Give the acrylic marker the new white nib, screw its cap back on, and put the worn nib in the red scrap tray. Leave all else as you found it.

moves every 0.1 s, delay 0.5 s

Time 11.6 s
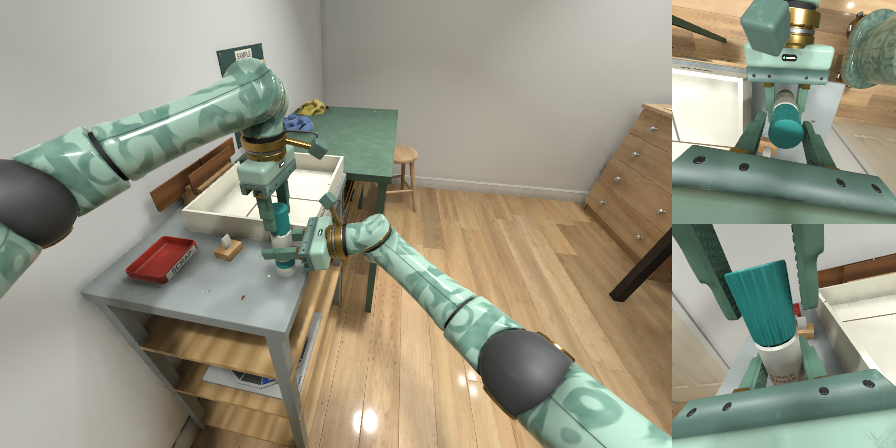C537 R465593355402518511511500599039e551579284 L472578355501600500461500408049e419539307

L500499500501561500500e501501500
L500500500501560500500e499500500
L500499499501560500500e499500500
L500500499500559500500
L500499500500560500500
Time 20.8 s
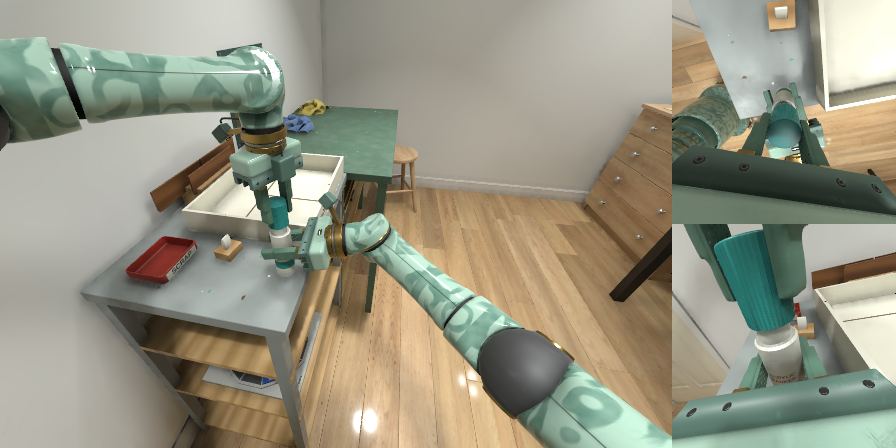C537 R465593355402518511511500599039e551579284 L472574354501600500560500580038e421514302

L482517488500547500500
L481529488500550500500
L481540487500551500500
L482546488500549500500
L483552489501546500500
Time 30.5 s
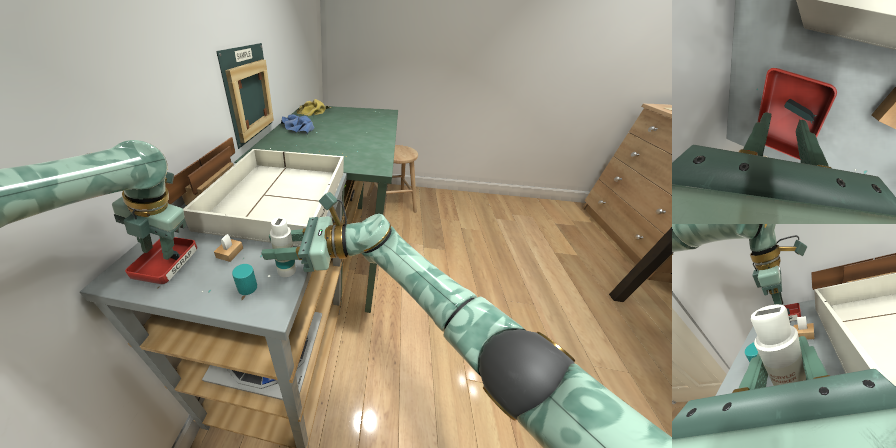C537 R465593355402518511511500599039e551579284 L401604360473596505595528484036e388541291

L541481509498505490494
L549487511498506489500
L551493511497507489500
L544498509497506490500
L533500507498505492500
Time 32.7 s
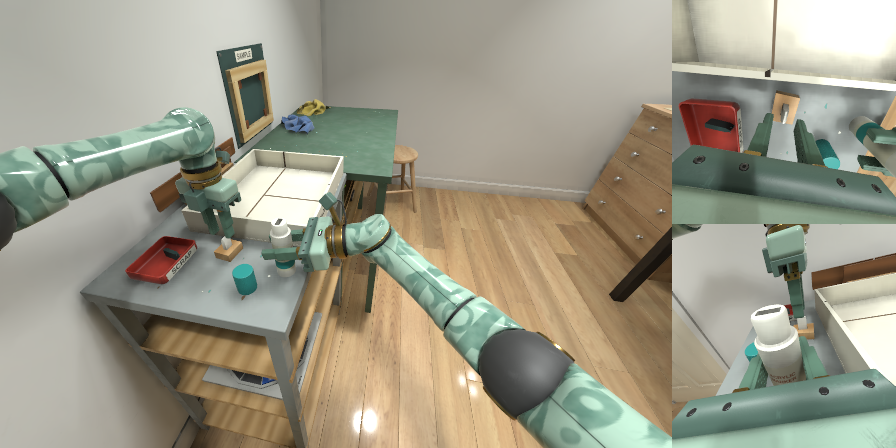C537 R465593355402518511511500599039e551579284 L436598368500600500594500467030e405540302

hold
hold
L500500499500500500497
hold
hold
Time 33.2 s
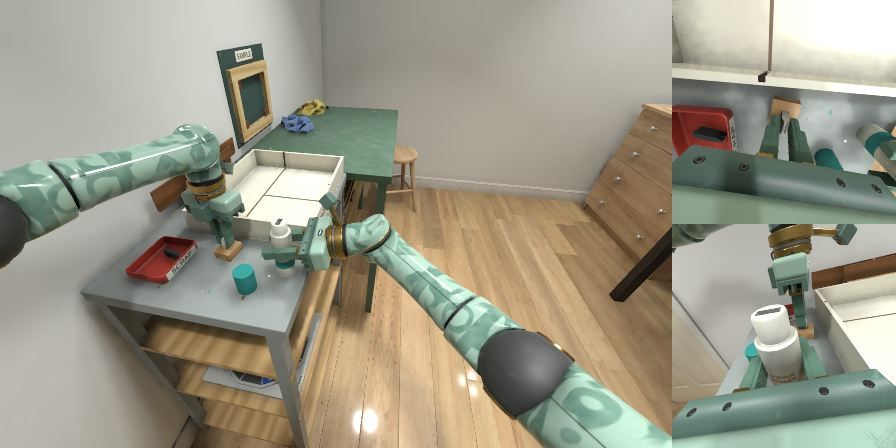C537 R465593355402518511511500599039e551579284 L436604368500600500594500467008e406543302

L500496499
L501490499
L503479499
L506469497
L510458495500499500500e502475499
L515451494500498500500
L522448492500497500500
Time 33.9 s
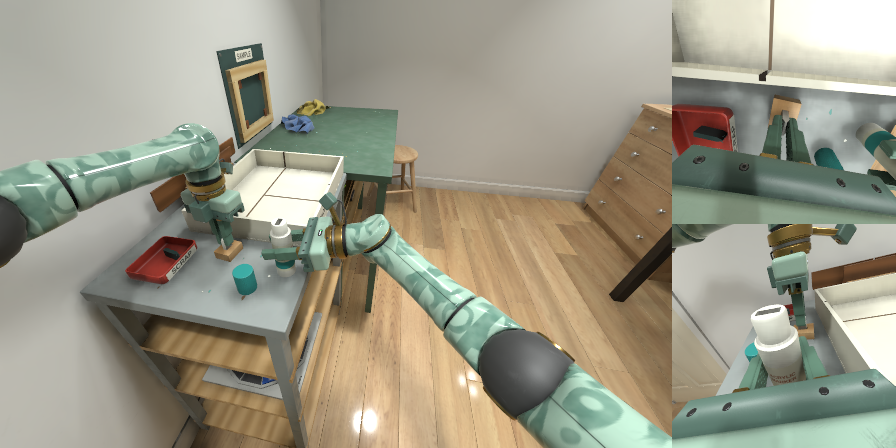C537 R465593355402518511511500599039e551579284 L436603368500600500594500467008e405543302

L529450489500497500500
L536457486500496500500
L541464485500495501500
L543478485499495500500
L542491485499496500500
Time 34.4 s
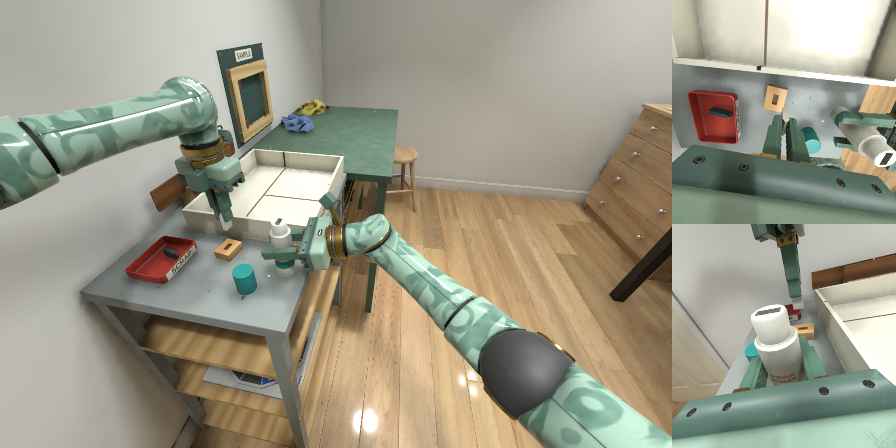C537 R465593355402517511511500599039e552579284 L440585366500600500595500468008e406532302

L534502487500496500500
L525507490500497500500
L515508494
L507506497500499499500
hold
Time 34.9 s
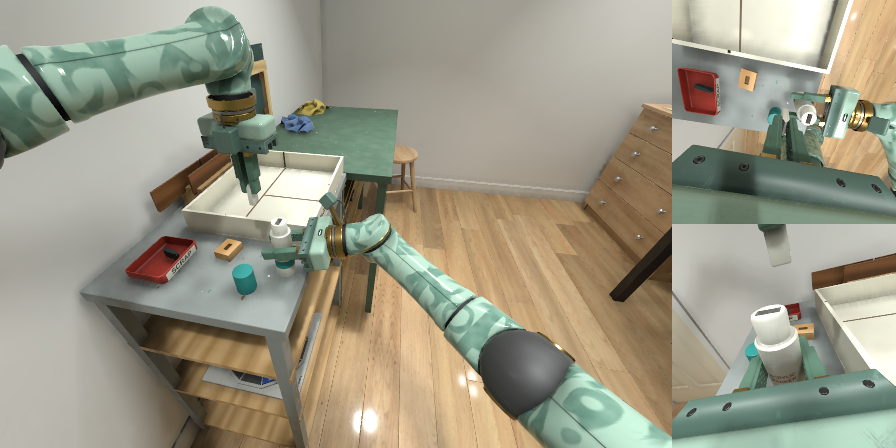C537 R465593355402517511511500599039e551579284 L462565359500600500597500477008e416520302

L500500499
hold
hold
hold
hold
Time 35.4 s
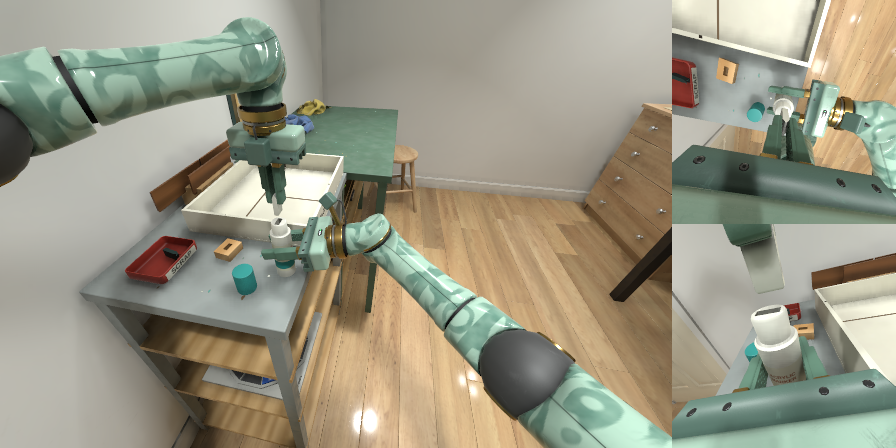C537 R465593355402518511511500599039e551579284 L472568355500600500598500481008e421519304

L500500498
L500502496500501500500
L499503495
L499503496500501500500
L499503497
L500504498
L500505498
L500505499
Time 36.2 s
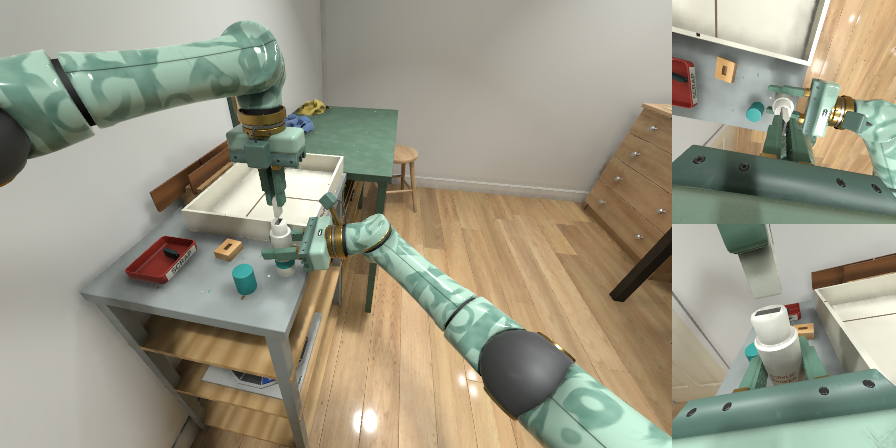C537 R465593355402518511511500599039e551579284 L472569355500600500598500480008e420520304

L500505499
L500505499
L500505499
L500505499
L500505499
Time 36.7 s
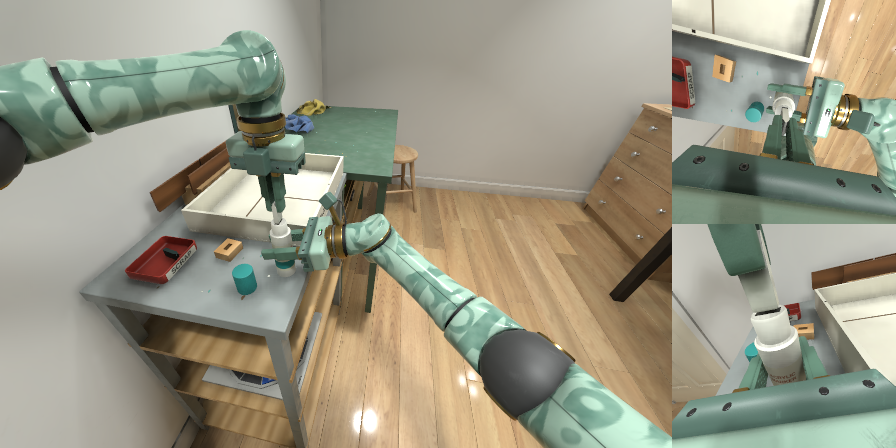C537 R465593355402518511511500599039e551579284 L472571354500600500598500479008e419521303

L500505499
L500505499
L500505499
L500503499
L500501499
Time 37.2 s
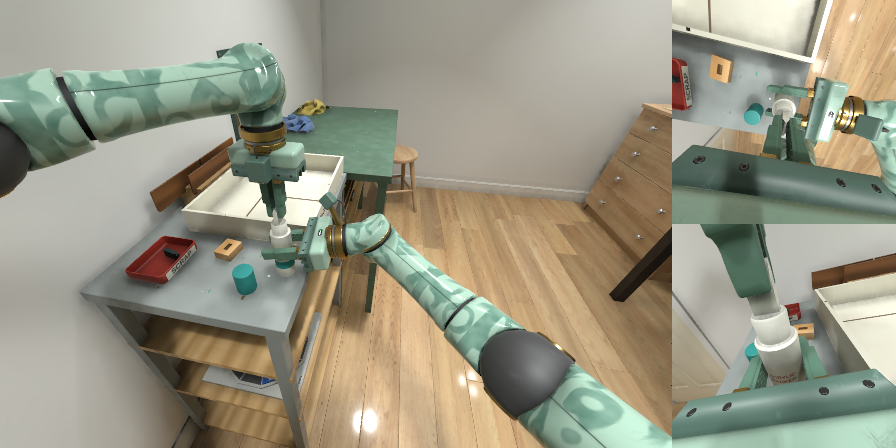C537 R465593355402518511511500599039e551579284 L472574354500600500598500479008e418522304

hold
hold
L500501499500500500518
hold
hold
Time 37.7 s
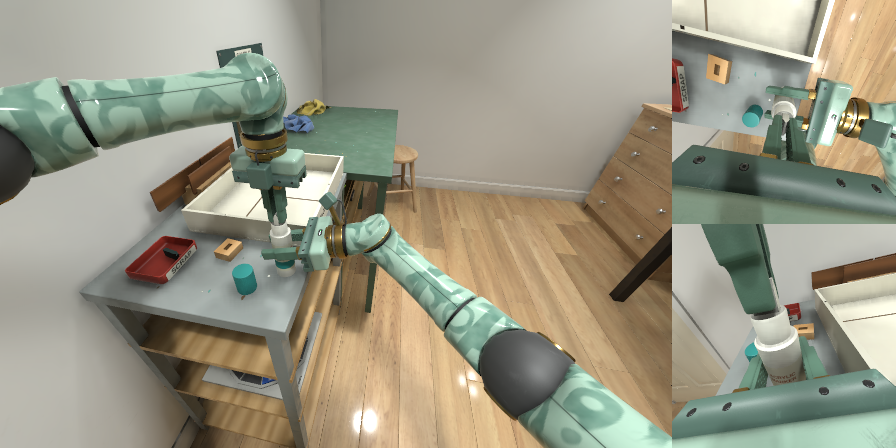C537 R465593355402517511511500599039e551579284 L472577354500600500598500479008e418524304

hold
L500496499
L500492499
L499485499
L498478499500501501500
L494478495500502501500
L488484491500504500500
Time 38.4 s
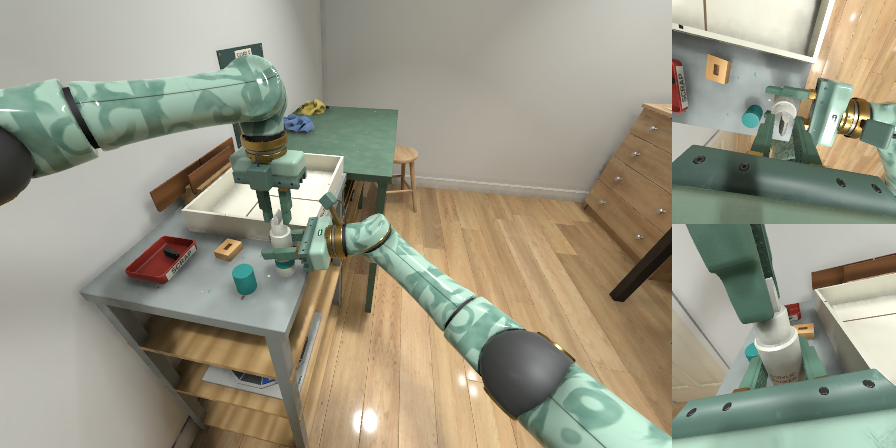C537 R465593355402518511511500599039e551579284 L472577354500600500598500479026e418524304

L481498487500505500537
L474514484500507500500
L472530482500508500500
L473540483500507500500
L479542486500505500500
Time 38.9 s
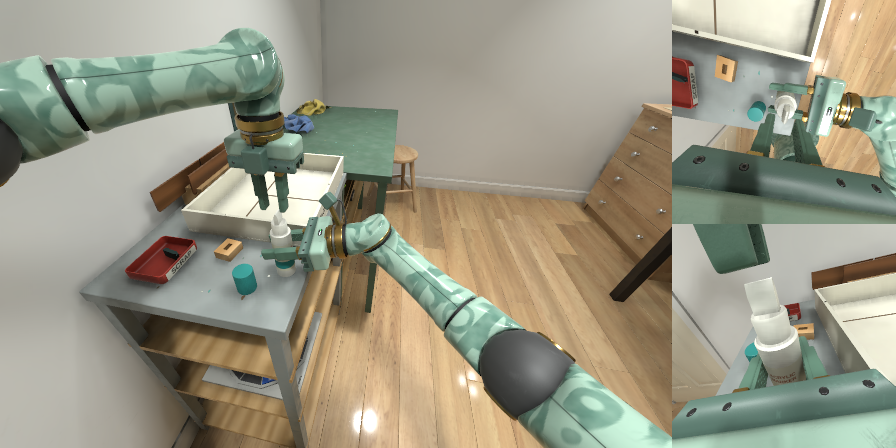C537 R465593355402517511511500599039e551579284 L470569353500600500597500478026e418520303

L485537489500504500500
L491526493500503500500
L496515496
L499507498
L500503499
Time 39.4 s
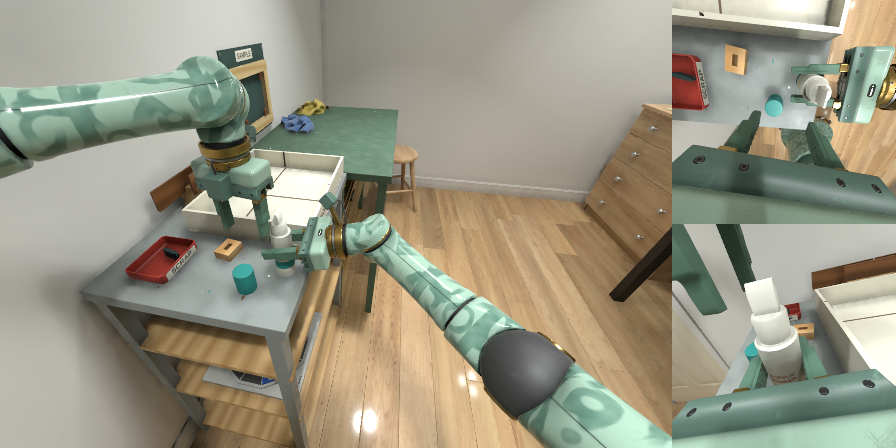C537 R465593355402518511511500599039e552579284 L458579345500600501594500466063e402526298

hold
hold
hold
L500502499
L500505499
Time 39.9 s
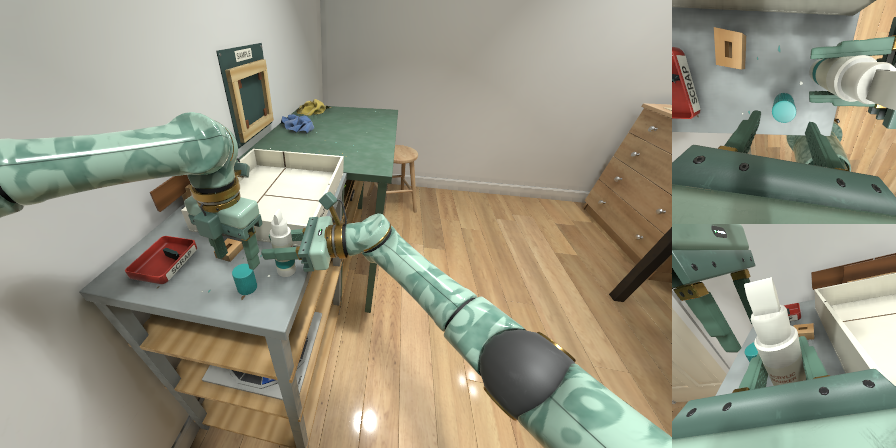C537 R465593355402518511511500599039e552579284 L453592342500600501592500462063e396534296

L500510500
L500514500
L500519499
L500521499
L500519499
L500515500
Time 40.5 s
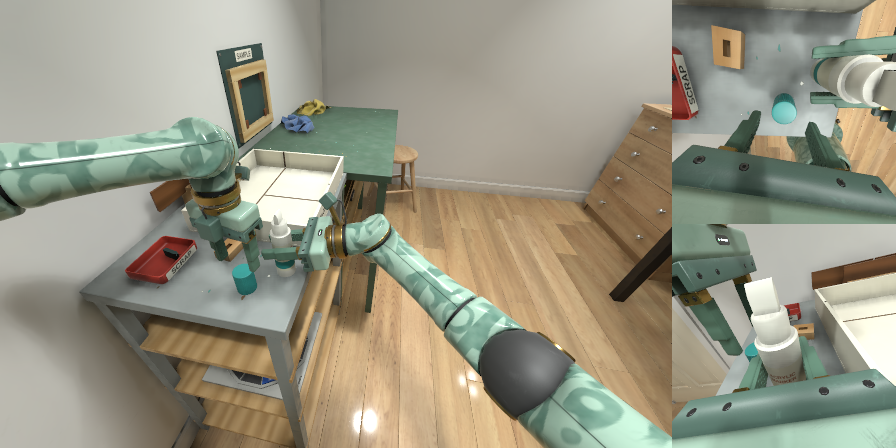C537 R465593355402518511511500599039e551579284 L453594342500600500592500462063e396534296

L500510500
L500506499500500500461
L500503499
hold
hold
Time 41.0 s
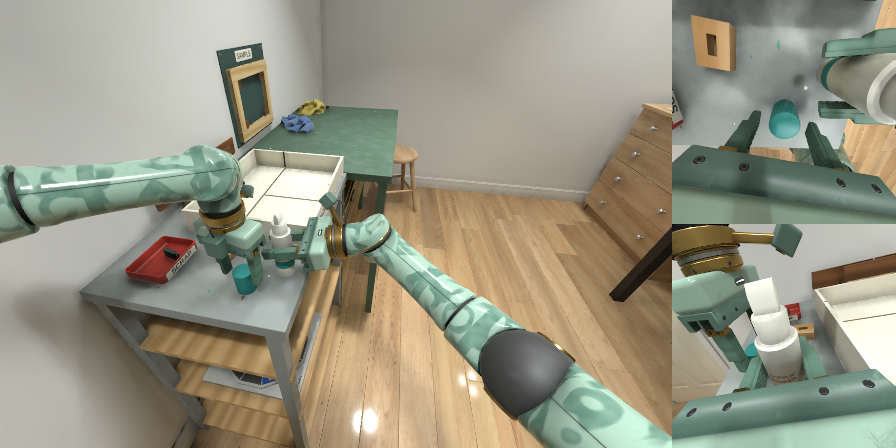C537 R465593355402518511511500599039e552579284 L453604342500600500592500462063e396540297

L501495499
L501488499500499500500
L502475501500495500500
L503464502500490500500
L506452503500483500500
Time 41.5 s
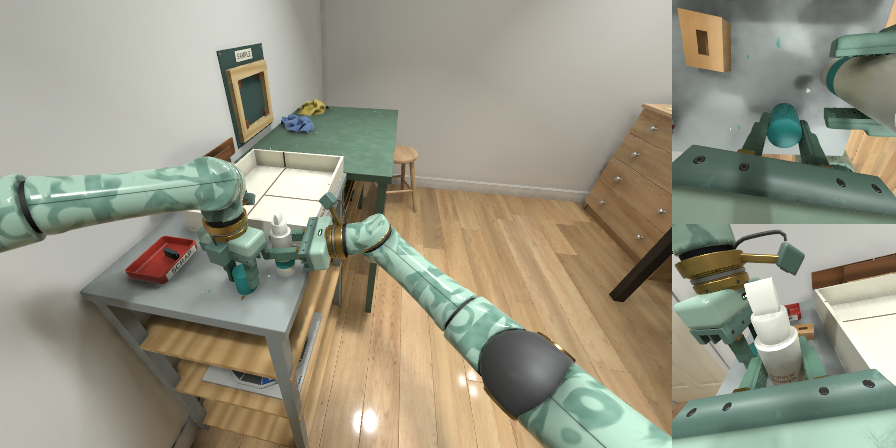C537 R465593355402518511511500599039e551579284 L453607342500600500592500462038e397541297

L509445504499477500500
L513443507499469500500
L517446510500462500500
L520453511500456501500
L521462512500452501500
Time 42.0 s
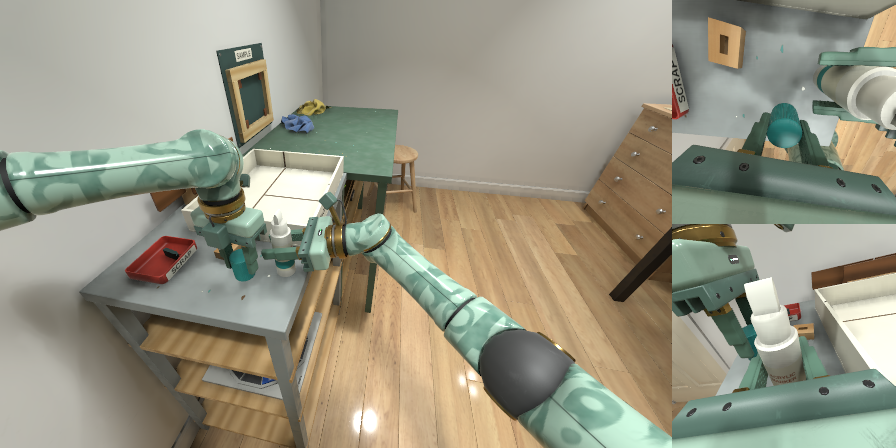C537 R465593355402518511511500599039e552579284 L454595343500600500596500472038e397536297

L521477512500452500500
L520489512500454500500
L516499510500460500500
L512505507501469500500
L507507504501480500500
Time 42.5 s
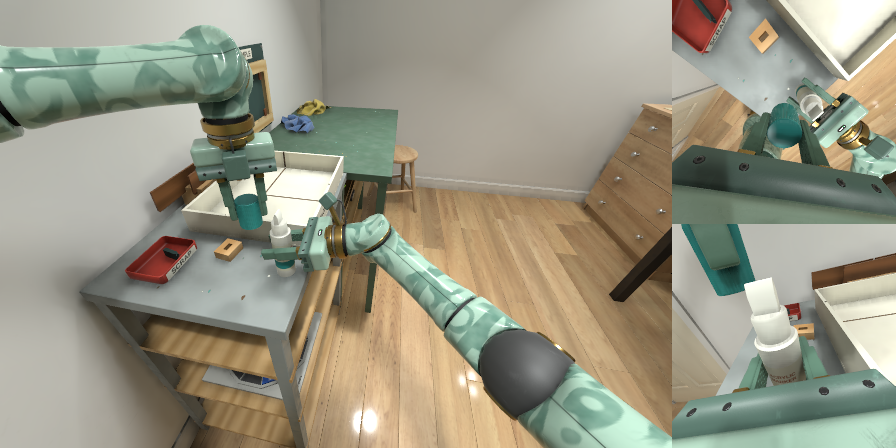C537 R465593355402517511511500599039e551579284 L463567348499600500592501538038e408517298

L504505502500489500500
L502503500
hold
hold
hold
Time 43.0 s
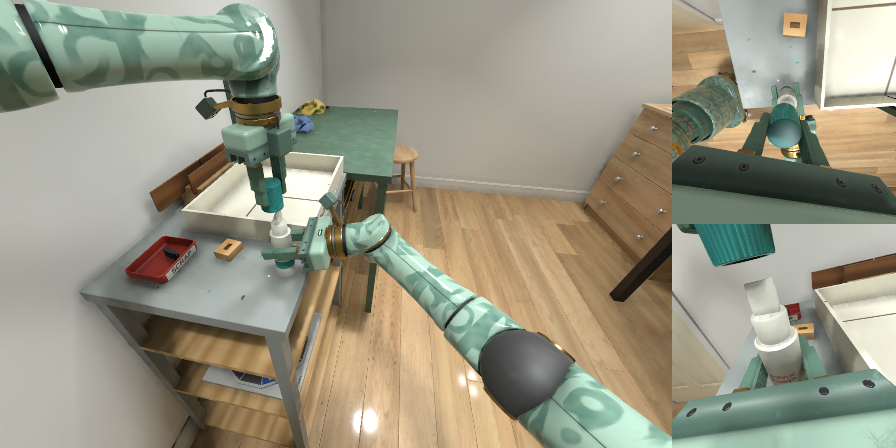C537 R465593355402518511511500599039e551579284 L471565353500600500544500590038e422508299

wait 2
L500501499
L500502500
L501504500e502499500
L501505499
L501504499
